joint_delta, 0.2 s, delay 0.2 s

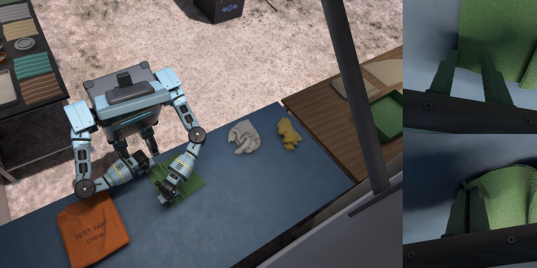R joints 86 26 -95 125 60 -83 97, 301 -37 817, 0 13 -99, -6 99 13, 3. L joints 102 3 -100 68 84 -76 70, 529 -17 827, 1 0 -100, -6 100 0, 32. Torso joints 442. Base. Camera 1028 -216 2323, -45 33 -83, 52 85 6

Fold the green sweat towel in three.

R497500496494500501497497 L494496499492496504497500 B500500500
